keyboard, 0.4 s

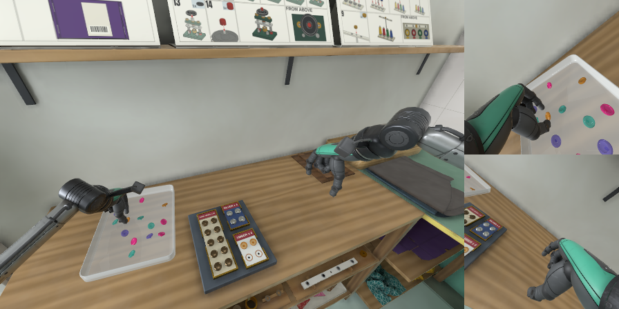R 241 321 372, 1 100 0, -36 0 93, 49, tips 15 3 125, 15 91 125, 6 43 74, -10 40 66, -22 39 60. L -336 485 385, 1 100 0, 34 0 -94, 12, tips 15 -27 124, 15 -66 125, 6 -43 74, -10 -40 66, -21 -39 59. Base. Head -6 26. Camera 522, 1 54 84, 100 -1 0

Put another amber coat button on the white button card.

L> f15 w1 x1
